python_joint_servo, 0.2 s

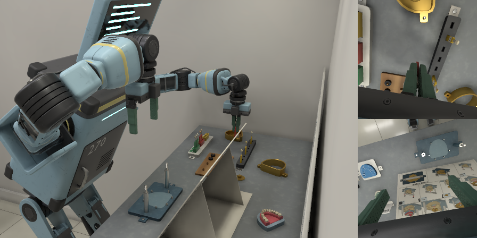R joints 152 37 -85 116 -51 100 -96, 340 -135 334, 0 0 -100, 0 100 0, 110. L joints 94 77 -63 100 -94 97 112, 454 487 103, 0 1 -100, 100 2 0, 5. Torso joints 423. Base. Camera 795 -964 693, -36 86 -35, 92 39 0
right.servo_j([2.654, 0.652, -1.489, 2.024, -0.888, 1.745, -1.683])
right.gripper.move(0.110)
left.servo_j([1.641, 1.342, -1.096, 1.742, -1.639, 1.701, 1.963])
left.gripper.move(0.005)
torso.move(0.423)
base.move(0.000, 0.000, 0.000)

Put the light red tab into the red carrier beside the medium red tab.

left.servo_j([1.589, 1.492, -1.086, 1.923, -1.579, 1.650, 2.011])
left.gripper.move(0.000)
